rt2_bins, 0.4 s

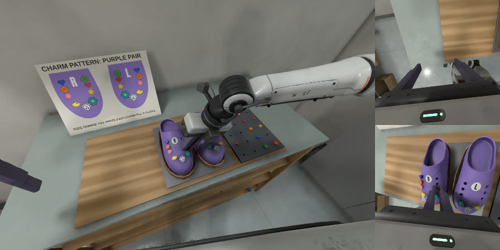R 406 -39 923, 15 37 -92, 22 -92 -34, 13. L 271 368 1022, 0 0 -100, 22 -98 0, 110. Base. Head -7 49. Camera 147 -10 1334, 65 -8 -76, -12 -99 0

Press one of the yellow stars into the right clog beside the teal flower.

0 128 128 128 129 127 128 199 128 128 128 128 128 128 36 128 128 128 128 128
